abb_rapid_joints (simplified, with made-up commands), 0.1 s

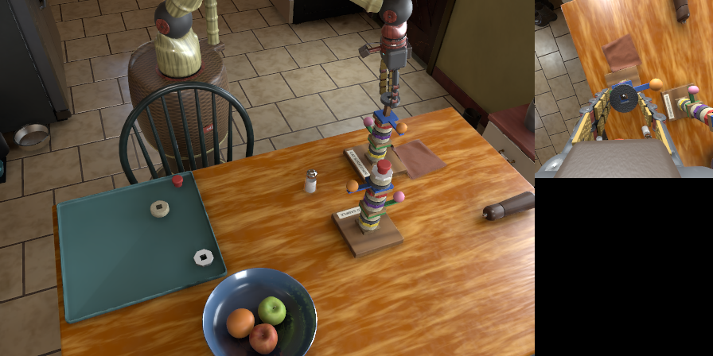R joints -22 35 15 55 6 67 -37, 741 320 293, 8 14 -99, 84 -55 -1, 57. Torso joints 162. Base. Camera 1381 -679 1130, -53 43 -73, 63 78 1
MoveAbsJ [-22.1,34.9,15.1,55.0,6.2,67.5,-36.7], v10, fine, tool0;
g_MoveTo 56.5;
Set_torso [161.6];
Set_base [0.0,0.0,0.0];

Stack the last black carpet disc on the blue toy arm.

MoveAbsJ [-22.1,34.8,16.1,56.0,6.3,65.6,-36.8], v150, fine, tool0;
g_MoveTo 47.5;
